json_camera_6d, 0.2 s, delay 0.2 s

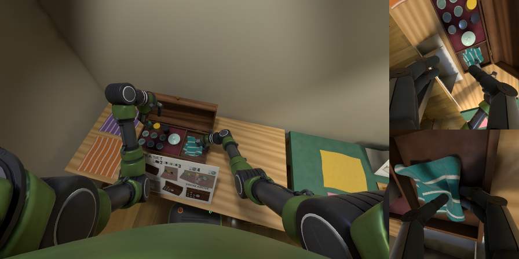R 46 114 1063, -30 41 86, 93 35 16, 18, tips 0 -18 146, 12 17 146, -12 17 147. L -195 -52 734, 0 49 87, 68 -63 36, 49, tips 0 33 145, 12 -33 147, -12 -32 147. Base. Head 3 60. Camera 1030, 0 -49 -87
{"right": {"position": [0.046, 0.114, 1.063], "rotation": [0.235, -0.845, 0.481, 0.925, 0.346, 0.156], "gripper": 0.018, "thumb": [0.000, -0.018, 0.146], "index": [0.012, 0.017, 0.146], "middle": [-0.012, 0.017, 0.147]}, "left": {"position": [-0.195, -0.052, 0.734], "rotation": [-0.730, -0.595, 0.336, 0.683, -0.634, 0.362], "gripper": 0.049, "thumb": [0.000, 0.033, 0.145], "index": [0.012, -0.033, 0.147], "middle": [-0.012, -0.032, 0.147]}, "base": [0.000, 0.000, 0.000], "head": [0.051, 1.051]}

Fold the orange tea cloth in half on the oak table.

{"right": {"position": [0.064, 0.108, 1.042], "rotation": [0.234, -0.845, 0.481, 0.925, 0.345, 0.156], "gripper": 0.027, "thumb": [0.000, -0.023, 0.145], "index": [0.012, 0.022, 0.146], "middle": [-0.012, 0.022, 0.146]}, "left": {"position": [-0.195, -0.052, 0.734], "rotation": [-0.730, -0.595, 0.335, 0.683, -0.634, 0.362], "gripper": 0.049, "thumb": [0.000, 0.034, 0.146], "index": [0.012, -0.032, 0.147], "middle": [-0.012, -0.032, 0.147]}, "base": [0.000, 0.000, 0.000], "head": [0.052, 1.050]}
